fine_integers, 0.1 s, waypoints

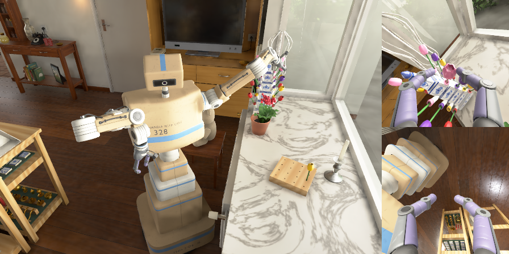R 245 -207 236, -15 -5 -99, 62 -78 -5, 36, tips 0 -27 146, 0 26 147. L -133 896 448, -41 77 -50, 87 16 -47, 43, tips 0 30 146, 0 -29 147. Base. Camera 1205 -324 1110, -77 30 -56, 38 92 -2
24488,-20691,23639,29538,10333,-2455,3599,0,-2654,14639,0,2606,14662,-13288,89647,44806,-15450,-14288,-3069,4261,0,3032,14576,0,-2890,14656,0,0,0

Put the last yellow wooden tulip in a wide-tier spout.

24504,-20737,23627,29556,10323,-2394,3580,0,-2802,14633,0,2596,14666,-11111,88621,46509,-15457,-14300,-3063,4167,0,2932,14576,0,-2969,14653,0,0,2
